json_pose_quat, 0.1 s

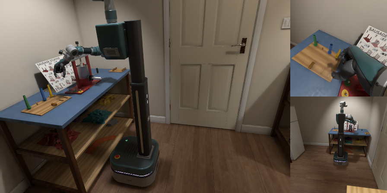R 535 60 959, -1 34 -94, 100 5 0, 36, tips 15 12 125, 15 82 126, 6 44 74, -10 40 66, -22 39 60. Base. Camera -496 1119 1349, 28 -86 -43, -96 -27 -7
{"arm": {"position": [0.535, 0.060, 0.959], "rotation": [0.125, -0.679, -0.713, -0.122], "gripper": 0.036, "thumb": [0.015, 0.012, 0.125], "index": [0.015, 0.082, 0.126], "middle": [0.006, 0.044, 0.074], "ring": [-0.010, 0.040, 0.066], "little": [-0.022, 0.039, 0.060]}, "base": [0.000, 0.000, 0.000]}

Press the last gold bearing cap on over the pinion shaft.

{"arm": {"position": [0.533, 0.096, 0.914], "rotation": [0.144, -0.679, -0.707, -0.139], "ring": [-0.010, 0.040, 0.065], "little": [-0.021, 0.039, 0.060]}}
